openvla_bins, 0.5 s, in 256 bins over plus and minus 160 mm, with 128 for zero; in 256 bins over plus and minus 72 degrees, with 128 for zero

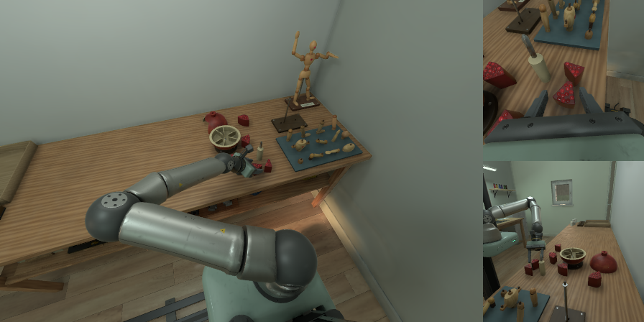R 64 23 847, 59 7 81, 60 64 -49, 62. Camera 736, 0 -61 -79

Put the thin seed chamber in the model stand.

128 127 126 128 128 128 71
